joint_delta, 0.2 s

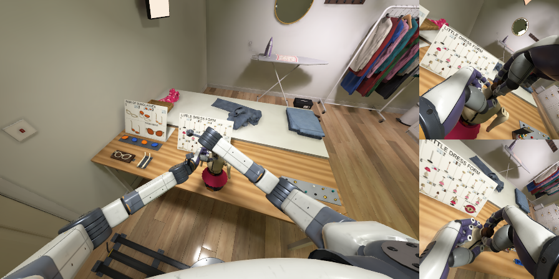R joints 37 13 -46 95 -1 -103 72, 584 -108 331, 1 0 -100, 84 -54 0, 20, tips 14 28 124, 23 62 126, 6 64 125, -10 42 56, -22 42 51. L joints 36 20 -68 80 -9 -10 129, 583 -102 302, 8 -94 -34, -100 -9 0, 19, tips 15 -24 124, 15 -70 125, 6 -45 63, -10 -43 56, -22 -42 51. Torso joints 921. Base. Head -8 46. Camera 130 -12 894, 69 -10 -72, -14 -99 0

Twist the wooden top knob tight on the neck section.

R501499499499501497498487t499500500i500499500m500499500r500500500l500500500 L500500500499500500500484t502468488i505532488m500501500r500500500l501501501
